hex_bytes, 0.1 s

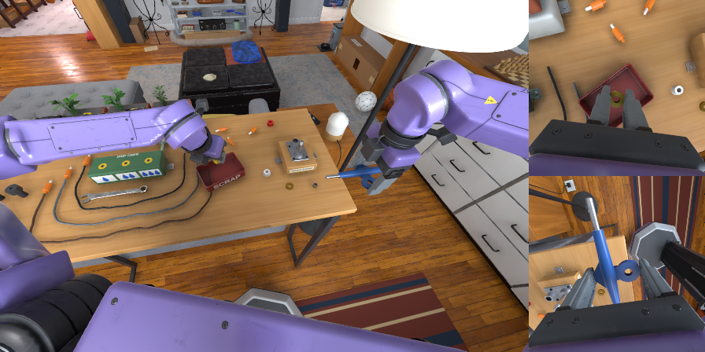R 248 375 267, 0 100 0, 18 0 -98, 70. L -130 437 375, 11 91 41, 97 0 -26, 23. Base. Head 10 54. Camera 514, 2 82 57, 100 -2 0

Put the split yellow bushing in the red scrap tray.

8008008008008008005D97B3810876800800800FFC800800800800800
